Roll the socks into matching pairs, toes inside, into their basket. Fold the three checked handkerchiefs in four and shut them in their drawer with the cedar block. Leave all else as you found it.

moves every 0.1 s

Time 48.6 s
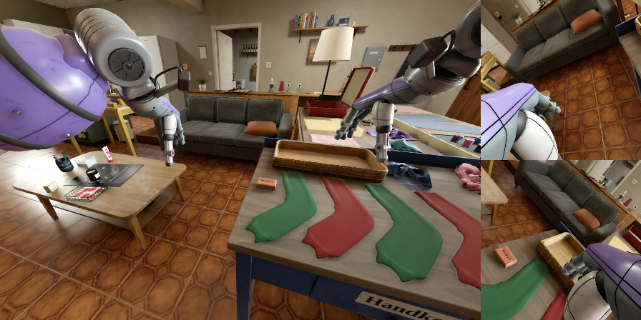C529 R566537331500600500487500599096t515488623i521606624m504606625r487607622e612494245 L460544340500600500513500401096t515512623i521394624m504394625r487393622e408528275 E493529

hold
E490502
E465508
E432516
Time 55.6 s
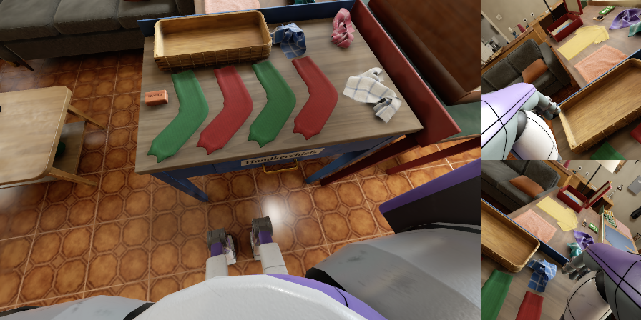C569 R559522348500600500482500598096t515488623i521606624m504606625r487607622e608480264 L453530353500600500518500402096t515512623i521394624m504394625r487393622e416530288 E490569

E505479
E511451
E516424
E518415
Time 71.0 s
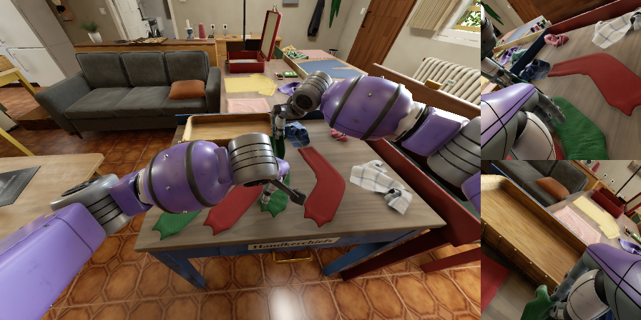C545 R533589369500600500477500597000t515537624i521549625m505548625r488547622e592542292 L523595313500600500446500416064t514493624i523413626m504416625r487416622e437568286 E495545

L501509501500496500500t501499500m500499500
L501509502500497500500i499501500
L501510502500497500500
L501509501500497500500
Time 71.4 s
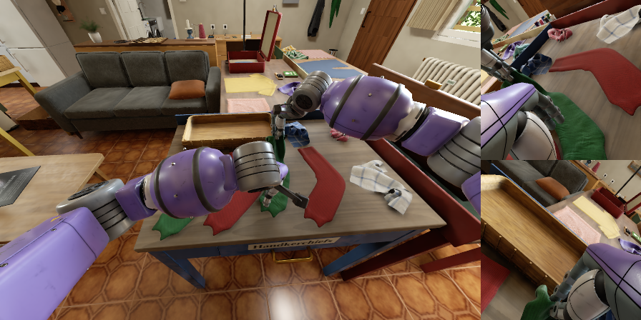C545 R533589369500600500477500597000t515537624i521549625m505548625r488547622e592542291 L523599313500600499451500413063t514493624i521414626m504414625r487414622e438570285 E495545

L501509501501496500500
L502509501500496500500e502502500
L502509501500497500500
L501509501500497500500
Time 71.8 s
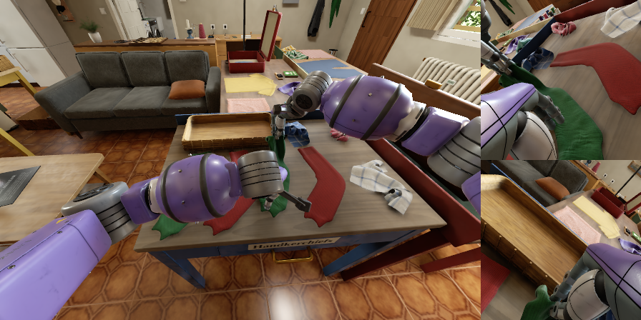C545 R533589369500600500477500597000t515537624i521549625m505548625r488547622e592542291 L524602314500600500456500410063t514493624i521414626m504415625r487414622e439571284 E495545

L501509501500497500500
L501510501
L500511500
L500511500
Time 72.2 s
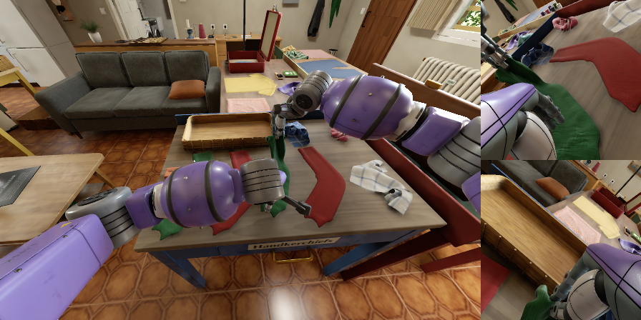C545 R533588369500600500477500597000t515537624i521549625m505548625r488547622e592542291 L524607314500600500458500409063t514493624i521414626m504415625r487414622e440573283 E495545

L500510500
L500511500
L500510500
L500508500
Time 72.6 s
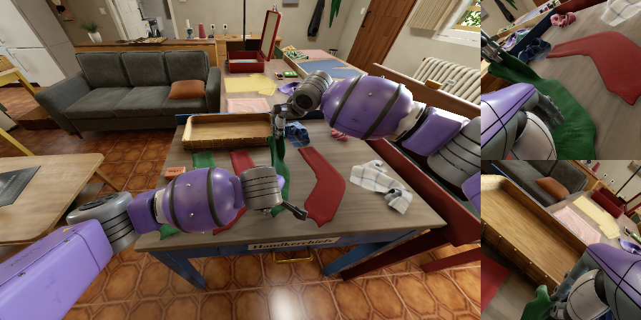C545 R533588369500600500477500597000t515537624i521549625m505548625r488547622e592542291 L524611314500600500458500409063t514493624i521414626m504415625r487414622e439576281 E495545

L500507500
L500506500
L500505500
L500503500
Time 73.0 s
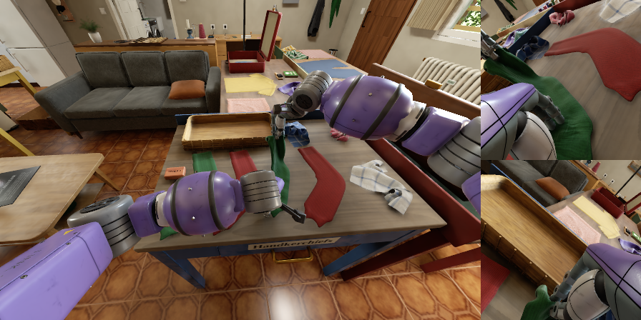C545 R533588369500600500477500597000t515537624i521549625m505548625r488547622e592542291 L524614314500600500458500409063t514493624i521414626m504415625r487414622e439577281 E495545

hold
hold
Lt501495500i500502499m500503500r500503500
Lt501493500i500503499m500505500r500505500
Li500504500
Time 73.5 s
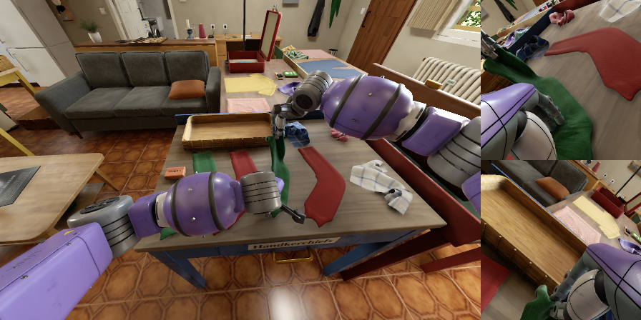C545 R533588369500600500477500597000t515537624i521549625m505548625r488547622e592542291 L524614314500600500458500409056t515488624i521416625m504418625r487418622e439577280 E495545

Lt500495500i500506500m500505500r500505500
Lt500496500i500506500m500505500r500505500
Lt500496500i500505500m500505500r500505500
Li500505500m500505500r500505500
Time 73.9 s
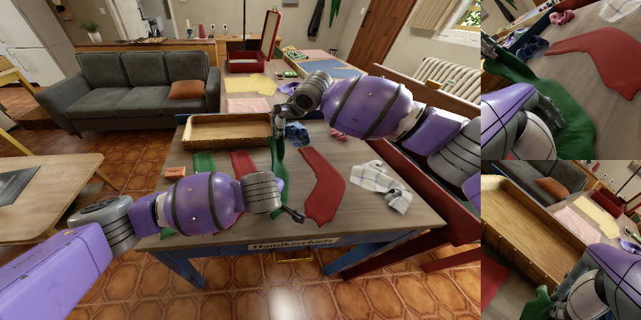C545 R533588369500600500477500597000t515537624i521549625m505548625r488547622e592542291 L524614314500600500458500409045t515483624i521422625m504423625r487423622e439577280 E495545

Lt500497500i500505500m500505500r500505500
Lt500497500i500505500m500505500r500505500
Lt500497500i500504500m500505500r500505500
Lt500496500i500504500m500505500r500505500
